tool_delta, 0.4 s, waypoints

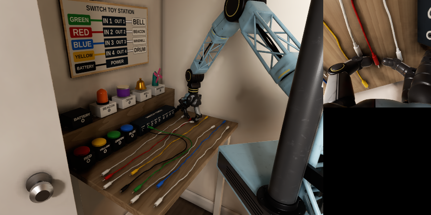R 180 524 1183, -3 100 5, -54 -5 84, 22, tips 0 -24 157, 30 124 157, 0 22 160, -30 122 160. Base. Camera 528, 0 35 94, 100 0 0

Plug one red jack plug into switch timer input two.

R506497501499501501502t500498502i500500500m500500500r500504496 B500500500
